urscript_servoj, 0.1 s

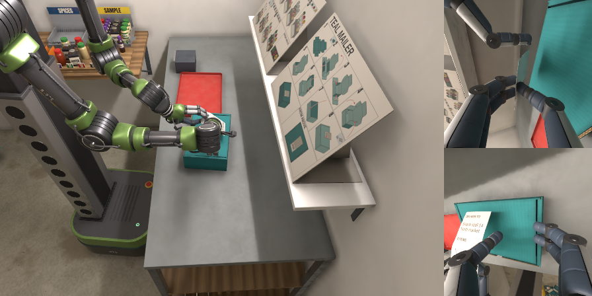R joints 1 18 81 60 -94 95, 581 -87 957, 3 34 -94, 1 -94 -34, 50, tips 0 -34 145, 12 33 147, -12 33 147. L joints -44 -1 102 -27 -86 53, 533 12 989, 92 22 -33, -34 0 -94, 0, tips 0 4 145, 12 -9 146, -12 -8 146. Torso joints 737. Base. Camera 650 -817 1806, -3 64 -77, 100 8 2
servoj([0.0161, 0.3073, 1.4058, 1.0509, -1.6428, 1.6548]) # right
rq_move(154) # right
set_thumb([0.000, -0.034, 0.145]) # right
set_index([0.012, 0.033, 0.147]) # right
set_middle([-0.012, 0.033, 0.147]) # right
servoj([-0.7606, -0.0241, 1.7837, -0.4708, -1.4961, 0.9218]) # left
rq_move(255) # left
set_thumb([0.000, 0.004, 0.145]) # left
set_index([0.012, -0.009, 0.146]) # left
set_middle([-0.012, -0.008, 0.146]) # left
set_torso([0.737])
set_base([0.000, 0.000, 0.0000])

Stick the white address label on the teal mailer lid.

servoj([0.0134, 0.3103, 1.3986, 1.0525, -1.6401, 1.6529]) # right
servoj([-0.7615, -0.0240, 1.7835, -0.4657, -1.4955, 0.9186]) # left
set_thumb([0.000, -0.004, 0.141]) # left
set_index([0.012, -0.001, 0.143]) # left
set_middle([-0.012, 0.001, 0.142]) # left
set_base([0.000, 0.000, 0.0001])
